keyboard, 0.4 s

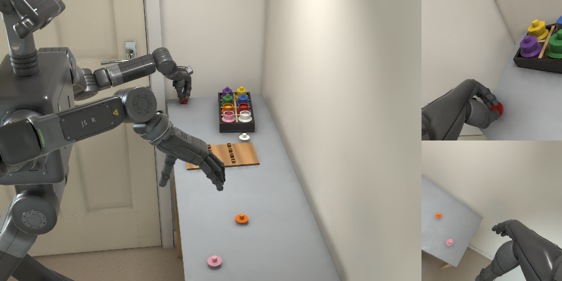R -48 691 940, 0 100 0, 100 0 7, 96, tips 15 -12 123, 21 106 124, 4 106 125, -13 107 122, -28 104 102. L -115 1005 1921, 0 100 0, -50 -1 -86, 6, tips 15 -35 124, 24 -56 126, 6 -56 126, -10 -40 64, -21 -39 57. Base. Camera 1030, 0 53 85, 100 1 0

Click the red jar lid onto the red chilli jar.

L> r9 x6 thumb 0 -2 -2 index 0 2 -2 middle 0 1 -1 ring 0 0 -3 little 1 -1 -2
